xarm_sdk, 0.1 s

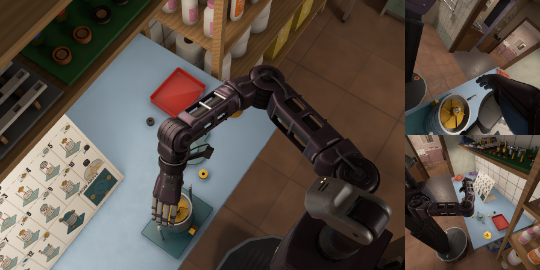R 391 61 214, 0 0 -100, -42 91 0, 81, tips 13 -23 95, 18 103 96, 3 103 97, -11 103 93, -24 100 76. Base. Camera 160 277 1305, 24 -33 -91, -81 -59 1
arm.set_servo_cartesian([391.4, 60.6, 213.8, -179.9, 0.1, -155.4])
arm.set_gripper_position(850)
arm.move_thumb(12.8, -23.4, 95.5)
arm.move_index(17.9, 102.7, 96.3)
arm.move_middle(3.4, 103.0, 97.1)
arm.move_ring(-10.6, 103.0, 93.5)
arm.move_little(-24.1, 99.8, 76.1)
base.move(0.0, 0.0, 0.0)

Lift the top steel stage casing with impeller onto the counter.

arm.set_servo_cartesian([384.2, 66.7, 214.4, -180.0, 0.0, -162.9])
arm.move_thumb(13.0, -23.7, 95.3)
arm.move_middle(3.4, 103.2, 97.1)
arm.move_ring(-10.6, 102.8, 93.6)
arm.move_little(-23.6, 100.1, 76.2)
